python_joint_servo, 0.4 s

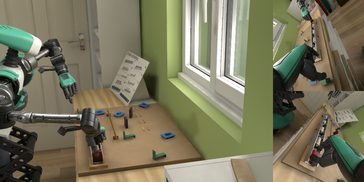R joints 113 85 -98 70 133 -90 -109, 480 -509 70, 18 6 -98, 2 100 7, 4, tips 15 33 124, 16 59 125, 7 45 63, -11 42 56, -22 42 51. L joints 131 48 -97 138 89 -51 18, 377 -6 139, 14 3 -99, -27 96 -1, 43, tips 15 -7 124, 14 -86 125, 6 -44 74, -10 -40 66, -22 -39 59. Torso joints 118. Base. Camera 435 -1712 686, 17 94 -30, 98 -19 -4
right.servo_j([1.969, 1.490, -1.705, 1.222, 2.324, -1.564, -1.896])
right.gripper.move(0.004)
right.move_thumb(0.015, 0.033, 0.124)
right.move_index(0.016, 0.059, 0.125)
right.move_middle(0.007, 0.045, 0.063)
right.move_ring(-0.011, 0.042, 0.056)
right.move_little(-0.022, 0.042, 0.051)
left.servo_j([2.285, 0.841, -1.701, 2.404, 1.558, -0.897, 0.311])
left.gripper.move(0.043)
left.move_thumb(0.015, -0.007, 0.124)
left.move_index(0.014, -0.086, 0.125)
left.move_middle(0.006, -0.044, 0.074)
left.move_ring(-0.010, -0.040, 0.066)
left.move_little(-0.022, -0.039, 0.059)
torso.move(0.118)
base.move(0.000, 0.000, 0.000)

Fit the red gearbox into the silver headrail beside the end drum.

right.servo_j([1.973, 1.501, -1.701, 1.272, 2.275, -1.537, -1.864])
right.gripper.move(0.000)
right.move_thumb(0.016, 0.046, 0.120)
right.move_index(0.018, 0.046, 0.121)
right.move_ring(-0.011, 0.043, 0.056)
right.move_little(-0.021, 0.041, 0.051)
left.servo_j([2.285, 0.840, -1.701, 2.403, 1.558, -0.897, 0.312])
left.move_thumb(0.014, -0.007, 0.124)
left.move_ring(-0.010, -0.041, 0.066)
left.move_little(-0.021, -0.039, 0.059)
